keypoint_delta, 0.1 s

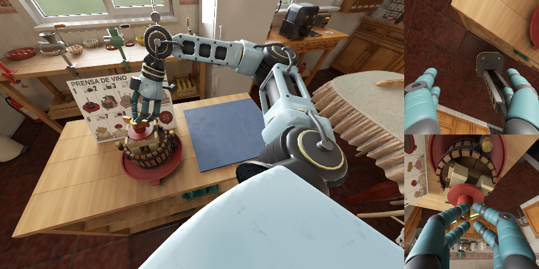R -195 314 315, -41 85 -34, 64 1 -76, 3, tips 19 -11 131, 19 9 130, -19 10 131, -19 -10 131. L -412 237 -91, 0 100 0, 72 0 69, 112, tips 19 66 131, 19 -66 131, -19 -66 131, -19 66 131. Base. Head -44 52. Camera 582, 0 79 61, 100 0 0

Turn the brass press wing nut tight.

R488500462499501502505501495t500500500i500503501m500500500r500500500 L499500499500501500500501500 B500500500
